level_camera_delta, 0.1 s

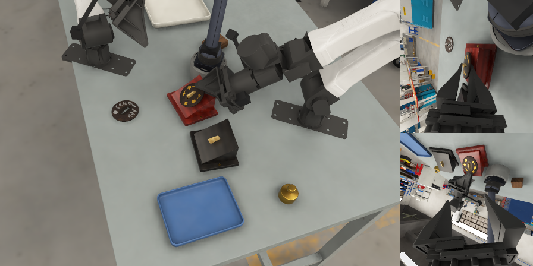R -83 541 651, 78 59 -20, -12 46 88, 75. L 60 658 629, -79 62 -2, 60 77 21, 18. Camera 1524, 7 80 59, 100 -9 0

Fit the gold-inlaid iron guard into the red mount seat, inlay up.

R500500500 L501500500
